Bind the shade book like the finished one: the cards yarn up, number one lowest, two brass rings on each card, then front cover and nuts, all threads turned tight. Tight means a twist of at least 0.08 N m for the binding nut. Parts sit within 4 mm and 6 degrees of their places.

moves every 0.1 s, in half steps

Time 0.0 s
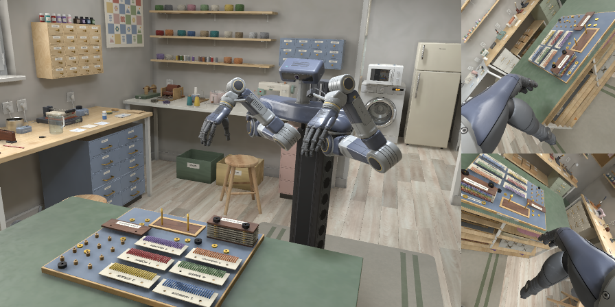C517 R491599638500600500431500427096t515488623i521606624m504606625r487607622l472604602e563598657 L574585570500600500569500573096t515512623i521394624m504394625r487393622l472396602e639596585

R499502503 L499500503
hold
hold
L500502504
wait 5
L499500505
hold
hold
L500502504
R499500503
R495496503497502502500
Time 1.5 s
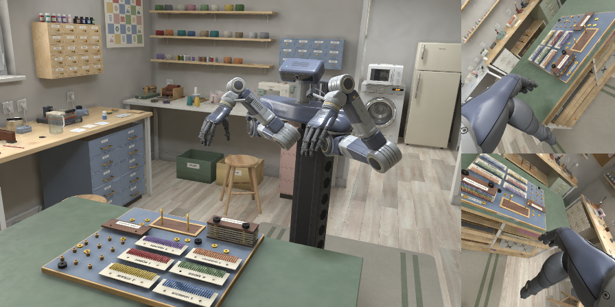C517 R491598638500600500431500427096t515488623i521606624m504606625r487607622l472604602e563598657 L574585570500600500569500573096t515512623i521394624m504394625r487393622l472396602e639596585

R485490502494504506500e488502496
R477482500491506508500e472504491
R467474499487508510500e465510488
R460466499485510514500e455512487
R452458498484510516500e445514486
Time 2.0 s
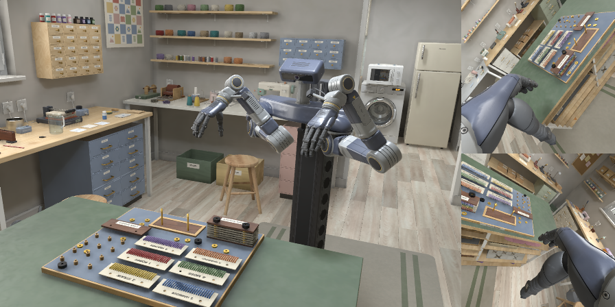C517 R482591637489599490427485434096t515488623i521606624m504606625r487607622l472604602e556601654 L574585570500600500569500573096t515512623i521394624m504394625r487393622l472396602e639596585

R448452499484510519500e432516487
R444448501481510523500e426520489
R442444500480510526500e420524494
R442442500481510527500e411526500
R446446500484508528500e402528507
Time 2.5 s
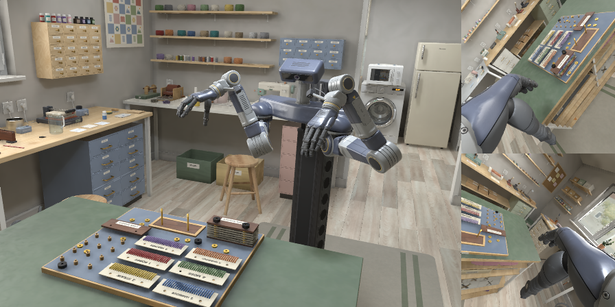C517 R465575636465591477428458445096t515488623i521606624m504606625r487607622l472604602e535607653 L574586570500600500569500573096t515512623i521394624m504394625r487393622l472396602e639596585

R448450499487506529500e402530515
R449458496490502527500e398528524
R452470494494500525500e395528535
R454484490497498523500e392528546
R455500487501496518500e396528556
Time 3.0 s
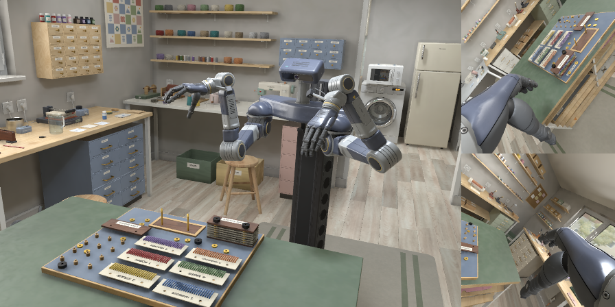C517 R451566633445579473440440448096t515488623i521606624m504606625r487607622l472604602e507616661 L574586570500600500569500573096t515512623i521394624m504394625r487393622l472396602e639596585

R455516487504494511500e400530567
R458528488507490508500e407522574
R462542490508488502500e414520582
R466552494510488497500e421514587
R472558500512488493500e429506592
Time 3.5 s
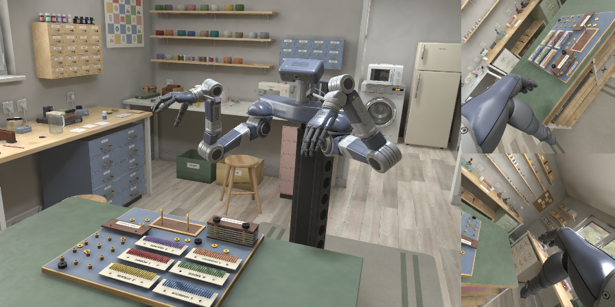C517 R440576630445580475446443438096t515488623i521606624m504606625r487607622l472604602e482623682 L574585570500600500569500573096t515512623i521394624m504394625r487393622l472396602e639596585

R478564506513488487500e437498594
R483570515513488483500e445492596
R487576522514490480500e454488595
R489582528516492476500e465488589
R491584536517496474500e473486584
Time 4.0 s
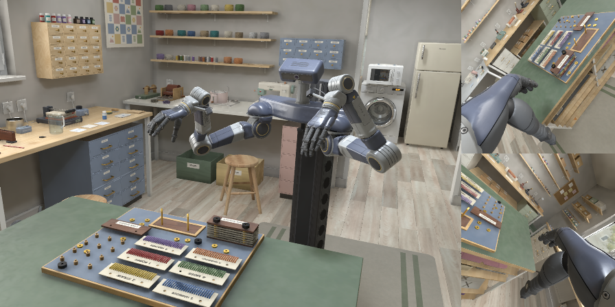C517 R437597635462591484443463426096t515488623i521606624m504606625r487607622l472604602e469622708 L574585570500600500569500573096t515512623i521394624m504394625r487393622l472396602e639596585

R492582542515500470500e480486580
R496578544513502471500e486484574
R497574546511502472500e491484566
R499568545510504473500e495488561
R501560544509506476500e498486550
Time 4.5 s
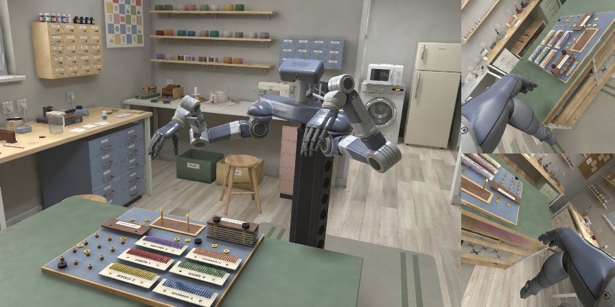C517 R436618647487599495435488425096t515488623i521606624m504606625r487607622l472604602e466620729 L574585570500600500569500573096t515512623i521394624m504394625r487393622l472396602e639596585

R502548538508506479500e499486538
R505538532506504483500e501492529
R504528523503504486500e501494521
R502518515502502492500e500494512
R501508509
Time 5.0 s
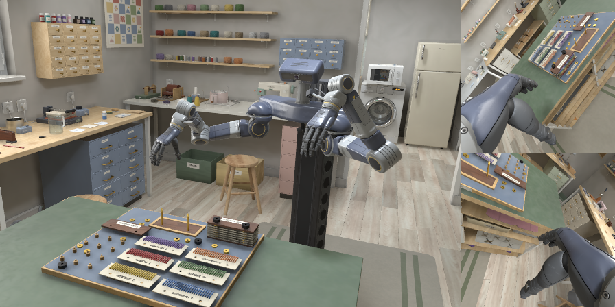C517 R437626654500600500431500427096t515488623i521606624m504606625r487607622l472604602e466619738 L573585570500600500569500573096t515512623i521394624m504394625r487393622l472396602e639596585

hold
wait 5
R504502502
hold
hold
hold
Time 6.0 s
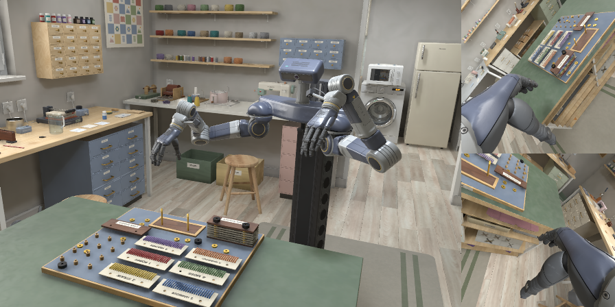C517 R438626654500600500431500427096t515488623i521606624m504606625r487607622l472604602e466619738 L574585570500600500569500573096t515512623i521394624m504394625r487393622l472396602e639596585

B502501502
B509503506
B518506512
R500504496502500499500 B527510519
R499504494 B534513525
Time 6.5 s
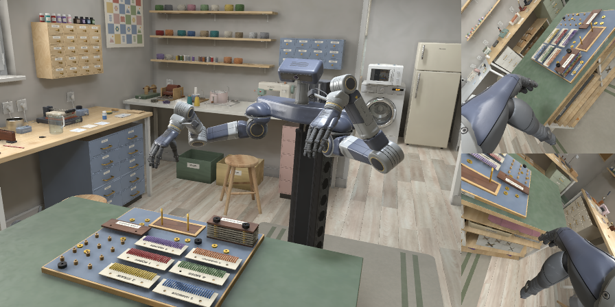C517 R437626643500600500434500425096t515488623i521606624m504606625r487607622l472604602e462619727 L575585564500600500566500575096t515512623i521394624m504394625r487393622l472396602e641596580

B541516529
B546518533
B550520536
B553521538
B556522540
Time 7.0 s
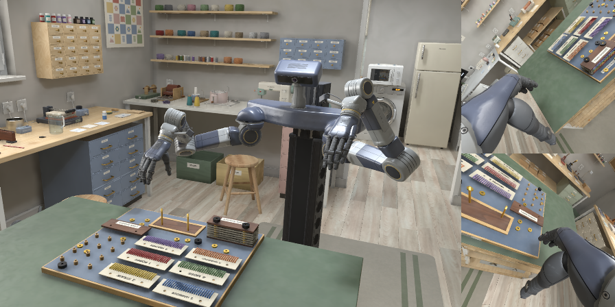C517 R436626597500600500444500417096t515488623i521606624m504606625r487607622l472604602e451619684 L584585536500600500556500583096t515512623i521394624m504394625r487393622l472396602e647596561

B556522541
B555522540
B552521537
B548519534
B543517531
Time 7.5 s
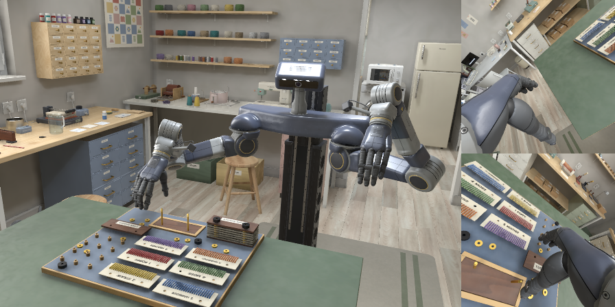C517 R444626545500600500457500410096t515488623i521606624m504606625r487607622l472604602e445619634 L599586507500600501543499590096t515512623i521394624m504394625r487393622l472396602e657596541

B538514527
B531511522
B522509517
B514506510
B506502504
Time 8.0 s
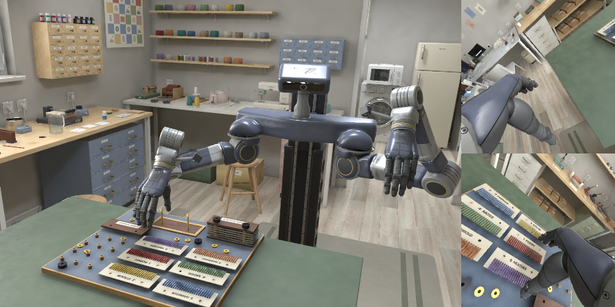C517 R451626519500600501464501407096t515488623i521606624m504606625r487607622l472604602e445618608 L608586493500600501536499593096t515512623i521394624m504394625r487393622l472396602e664596532

hold
hold
hold
hold
hold
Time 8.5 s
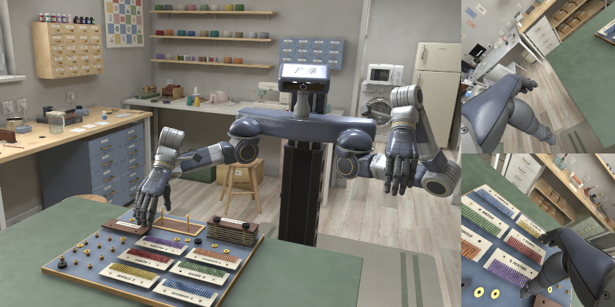C517 R450626519500600500464500407096t515488623i521606624m504606625r487607622l472604602e445619607 L608585493500600500536500593096t515512623i521394624m504394625r487393622l472396602e664596531

hold
hold
hold
R501492502e501488497 L501492502e497486499
R501478502e500472496 L501478502e497472499
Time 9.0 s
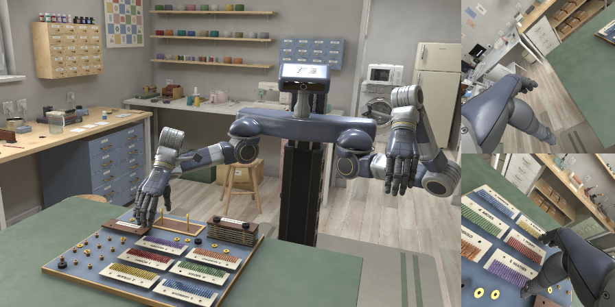C517 R451625519500600500464500407096t515488623i521606624m504606625r487607622l472604602e445618607 L608585493500600500536500593096t515512623i521394624m504394625r487393622l472396602e664595531

R501462502e500460496 L499464503e496458498
R499452503e500452493 L500452504e493448497
R499456503e500452496 L501454502e496452498
R501462502e500456496 L501462502e496456498
R501464502e500460496 L501466502e498460497
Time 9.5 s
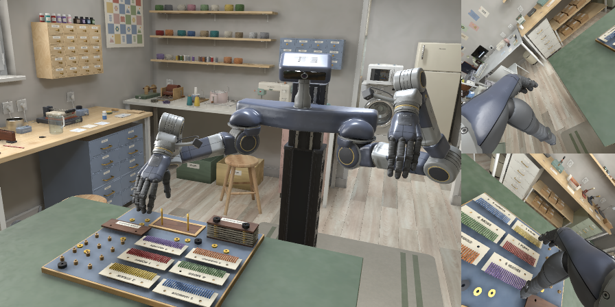C517 R450614519500600500464500407096t515488623i521606624m504606625r487607622l472604602e445607607 L608573493500600500536500593096t515512623i521394624m504394625r487393622l472396602e663584531

R501464502e501460497 L501464502e497458499
R501466502e501460497 L501466502e499460498
R501464502e501458497 L500466504e499460498
R501470502e500462500 L500472504e500464500
R501486502e500476500 L501486502e500476500
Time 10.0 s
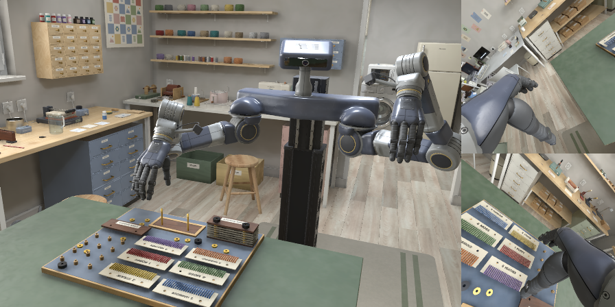C517 R451604519500600500464500407096t515488623i521606624m504606625r487607622l472604602e445597607 L608563493500600500536500593096t515512623i521394624m504394625r487393622l472396602e663574531

hold
R499502503
hold
hold
hold
hold
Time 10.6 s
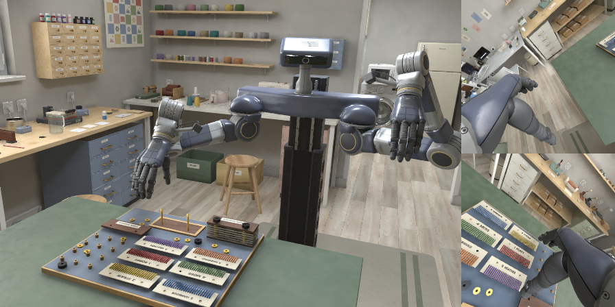C517 R450603519500600500464500407096t515488623i521606624m504606625r487607622l472604602e445596607 L608563493500600500536500593096t515512623i521394624m504394625r487393622l472396602e664573531

Ri501500500r500487501l500497502
Ri502500500m501500500r500460494l502476507
Rm502500500r502439468l506444494
Ri502500500m502500500r503449451l507439465
Rr502475452l504461454
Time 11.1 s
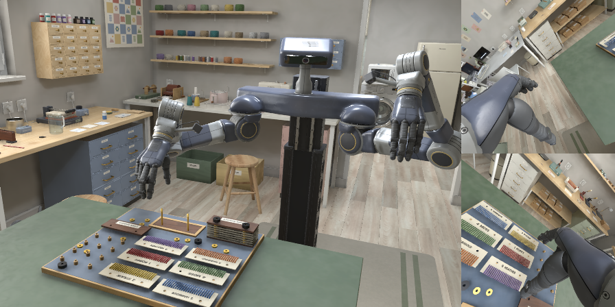C517 R450603519500600500464500407096t515488623i523605624m506606625r490541583l478541585e445596607 L608563493500600500536500593096t515512623i521394624m504394625r487393622l472396602e664573531

Rr501495473l502490464
Rl500500488
Rt500501501i500497501m500498500l501501495
R500514496t500510501i500487501m500490500
R497534488t500511501i500486501m500488500
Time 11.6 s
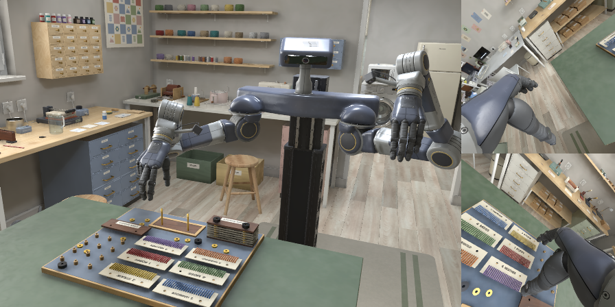C517 R450605518500600500464500407090t515494624i524597626m506600625r490540566l479539561e445596607 L608563493500600500536500593096t515512623i521394624m504394625r487393622l472396602e664573531

R493560474t500515501i500488500m500488500
R489584462t500503501i500502500m500499500l500500499
R489598458500502500500t500513501i500496500m500494500r500500499l500501498e516540488
R489600458t500504500i500497500r500501500l500500499e516536488
R489596458t500501499i500497499m500495500r500500501e519534484
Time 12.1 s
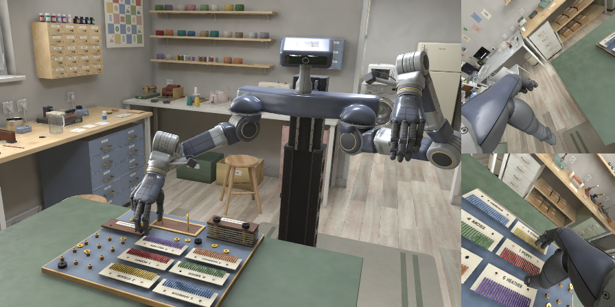C517 R447629507500600501463501407067t515508625i524588626m506590625r490540566l479539559e449607604 L608563493500600500536500593096t515512623i521394624m504394625r487393622l472396602e664573531

R490592460t500499500i500499500m500498500r500500501e520534483
R491576470t500513499i499492500m500492499r500500498l500500499e517526485
R495554484t500502500i500498500m500499500r500500499l501500500e512518493
R499528494t500498499i500501500l500500501e505506497
Rr500500501
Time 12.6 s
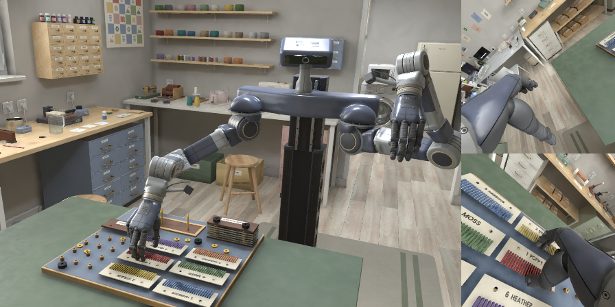C517 R446644501500600501463501407064t515508624i524587626m506587625r490540565l479539559e453613602 L608563493500600500536500593096t515512623i521394624m504394625r487393622l472396602e664573531

Rt500496500
hold
hold
R501510502
R501522502
R501528502
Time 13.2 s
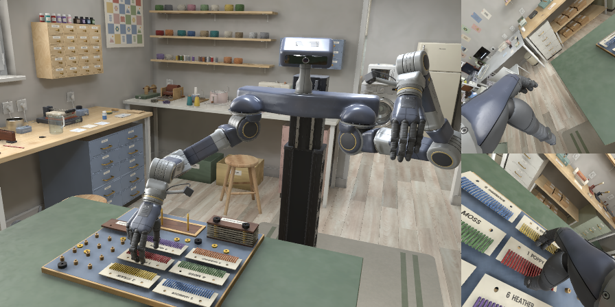C517 R446646501500600500463500407067t515506624i524588626m506588625r490540566l478539560e453614602 L608563493500600500536500593096t515512623i521394624m504394625r487393622l472396602e664573531

R501524502498500501500
R501518502
R499512503
R499506503
hold
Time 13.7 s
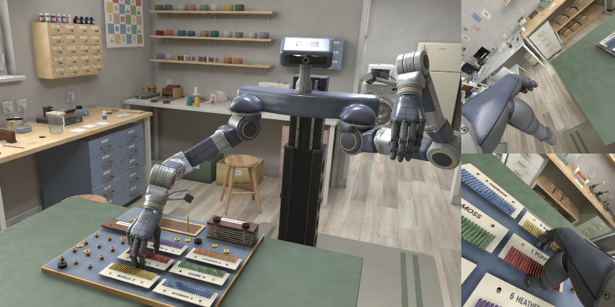C517 R445651501500600500463500407067t515506625i524588626m506588625r490540566l478539560e454617603 L608563493500600500536500593096t515512623i521394624m504394625r487393622l472396602e664573531

R501502502t500502500i500499500m500498500
Rt500505500i500496500m500495500
hold
Rt500504500i500496500m500495500
Rt500504500i500496500m500496500
Rt500502500i500499500m500499500l501500499
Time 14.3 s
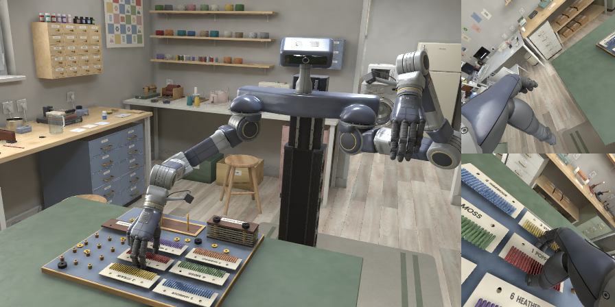C517 R446651501500600500463500407056t515511625i524582626m506582625r490540566l478539560e454617603 L608563493500600500536500593096t515512623i521394624m504394625r487393622l472396602e664573531

Rt500507500i500498500m500497500r500500498l501501498
Rr500500497l501500497
Rt500507499i500497499m500496499
Rt500507499i500496500m500495499r500500497l500500497
Rr500500497
Rl501500498
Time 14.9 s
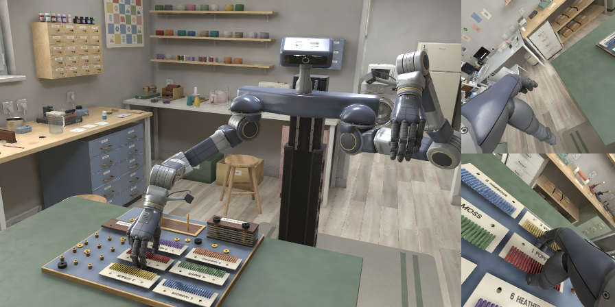C517 R446651501500600500463500407054t515512624i524582626m506581625r490540561l479539555e454617603 L608563493500600500536500593096t515512623i521394624m504394625r487393622l472396602e664573531

R501494502r500500497l501501498
R501488502
R500482504
R502478508r500501498l500501499
R508476528
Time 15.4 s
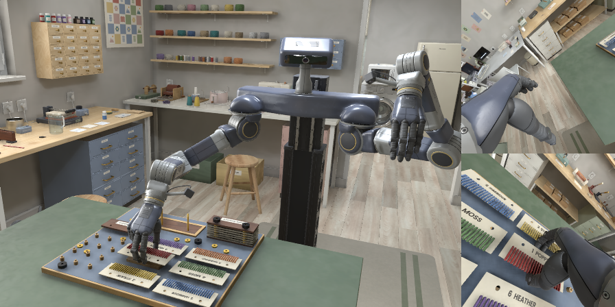C517 R446646502500600500463500407054t515512624i524582626m506581625r490541558l479541553e454615603 L608563493500600500536500593096t515512623i521394624m504394625r487393622l472396602e664573531

R517476555
R523476577r499501499l500500499e487508557 L500500504
R526474590e490508564
R527474596e496512568
R529476595502498499500e501514567
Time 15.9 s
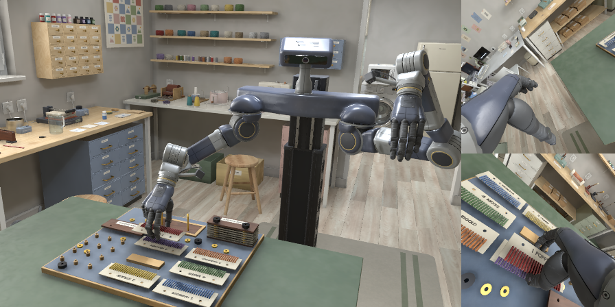C517 R453639524499600499463499407054t515512624i524582626m506581625r490542557l478541552e452619619 L608563493500600500536500593096t515512623i521394624m504394625r487393622l472396602e664573531

R530478594e503512563
R529478592502498499500e506510561
R523480577e506506550
R517486555e503502533
R510494532
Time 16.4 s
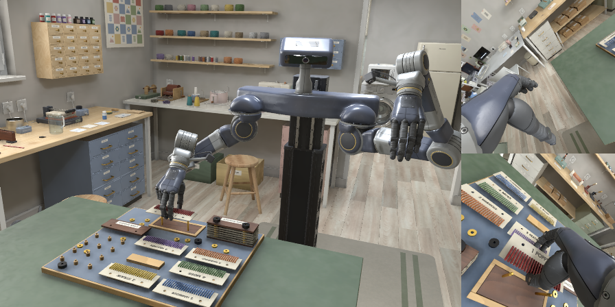C517 R459633543499600499464499407054t515512624i524582626m506581625r490542557l478541552e454623634 L608563493500600500536500593096t515512623i521394624m504394625r487393622l472396602e664573531

hold
hold
hold
R502502515
R504504530
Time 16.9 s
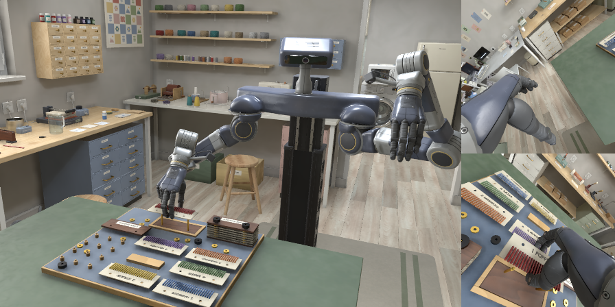C517 R459633546500600500464500407054t515512624i524582626m506581625r490542557l478541552e455623636 L608563493500600500536500593096t515512623i521394624m504394625r487393622l472396602e664573531

R508506544
R509506553
R508506549
R507506535
R504508519e504498514
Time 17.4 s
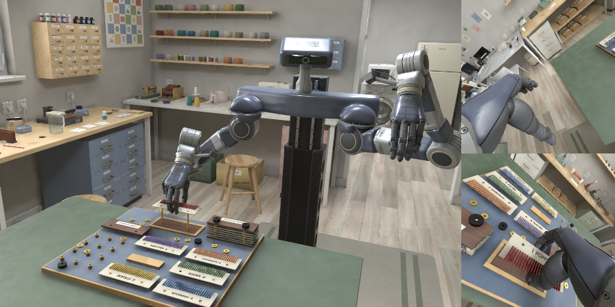C517 R461635557500600500464499407054t515512624i524582626m506581625r490542557l478541552e461628646 L608563493500600500536500593096t515512623i521394624m504394625r487393622l472396602e664573531

R501510506t501507500r500501500
R500510500
R500510500
hold
R500504500
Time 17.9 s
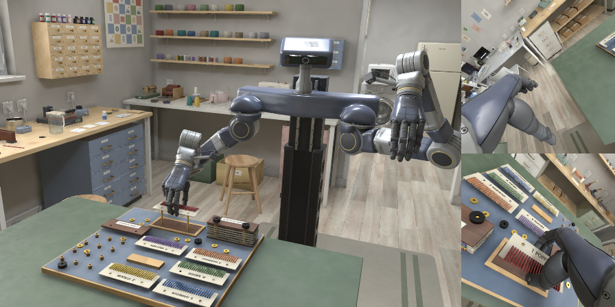C517 R461636557500600500464500407054t516512625i524582626m506581625r490542557l478541552e462628647 L608563493500600500536500593096t515512623i521394624m504394625r487393622l472396602e664573531

R501504502
R502506503
R500504504
R500504504
R499504503
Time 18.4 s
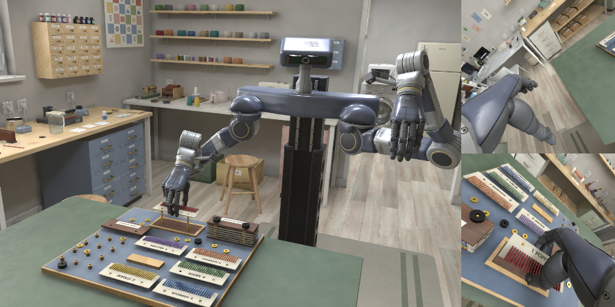C517 R461637557500600500464500407054t516512625i524582626m506581625r490542557l478541552e462629647 L608563493500600500536500593096t515512623i521394624m504394625r487393622l472396602e664573531

R498504501
R498504501
R501506502
hold
hold
hold
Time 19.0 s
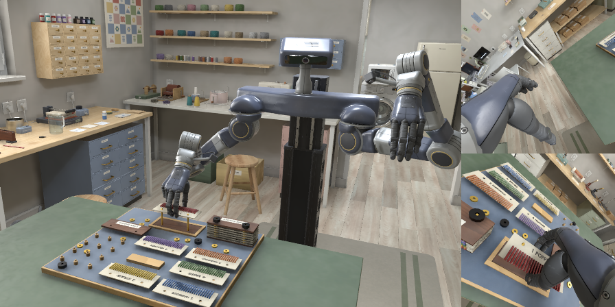C517 R461638557500600500464500407054t516512625i524582626m506581625r490542557l478541552e463629647 L608563493500600500536500593096t515512623i521394624m504394625r487393622l472396602e664573531

R501506502
R501510502
R500508500
R500504500
hold
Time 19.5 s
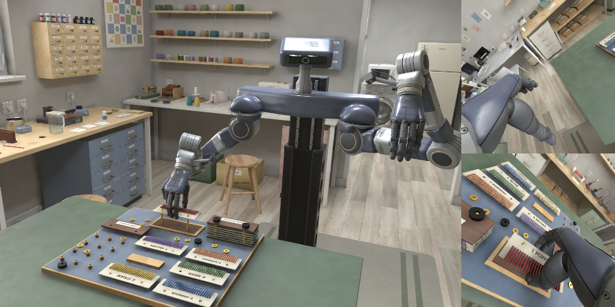C517 R461639557500600500464500407054t516512625i524582626m506581625r490542557l478541552e464630648 L608563493500600500536500593096t515512623i521394624m504394625r487393622l472396602e664573531

R503504501
R502504503
hold
R500502504
R500502504
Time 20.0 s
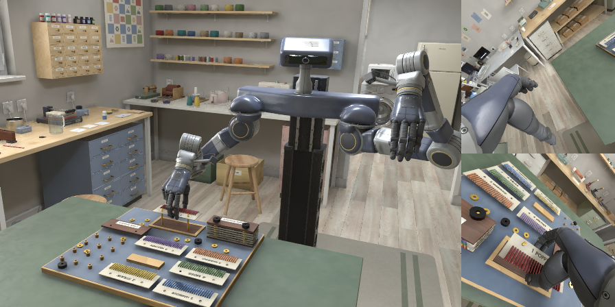C517 R461640557500600500464500407054t516512625i524582626m506581625r490542557l478541552e464630648 L608563493500600500536500593096t515512623i521394624m504394625r487393622l472396602e664573531

hold
R499502503
R498502501
hold
R500504500
R501506502
hold
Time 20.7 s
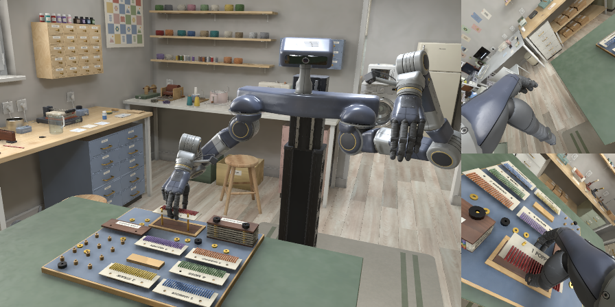C517 R461640557500600500464500407054t516512625i524582626m506581625r490542557l478541552e464631648 L608563493500600500536500593096t515512623i521394624m504394625r487393622l472396602e664573531

hold
hold
R501510502
R501522502
R501534502
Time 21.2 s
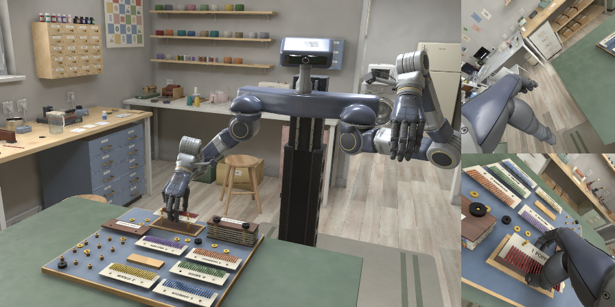C517 R461643557500600500464500407054t516512625i524582626m506581625r490542557l478541552e466632649 L608563493500600500536500593096t515512623i521394624m504394625r487393622l472396602e664573531

R501540502
R499536503
R501526502t499506500m500497500e510504508
R501514502t500502500i500499500m500499500
R499506503t500499500i500501500m500501500
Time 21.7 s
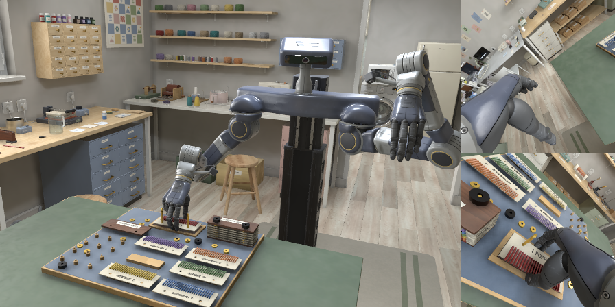C517 R461650557500600500464500407055t515511625i524582626m506581626r490542557l478541552e471635651 L608563493500600500536500593096t515512623i521394624m504394625r487393622l472396602e664573531

Rt500498500i500503500m500502500
Rt500497500i500504500m500504500
Rt500496500i500505500m500505500
Ri500503500m500505500r500498503l500499503
Rr500498504
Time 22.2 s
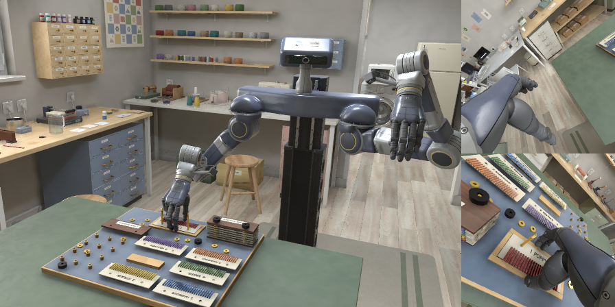C517 R461650557500600500464500407065t515507625i524587626m506587625r490541559l478540553e471635651 L608563493500600500536500593096t515512623i521394624m504394625r487393622l472396602e664573531

Rm500501500r500498504
Rr500498503l501498503
Rr500499503l501498503
hold
Rr500500502
R501500502i500501500l500501501
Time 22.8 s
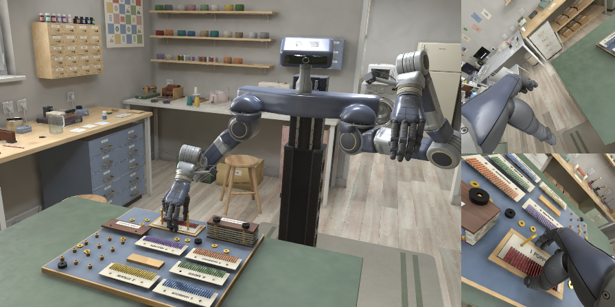C517 R461650557500600500464500407066t515506625i524587626m506588625r490539564l479538558e471635651 L608563493500600500536500593096t515512623i521394624m504394625r487393622l472396602e664573531

R501486502r500501502
R501466502l500501501
R501444502l500500501
R501430502
R501438502
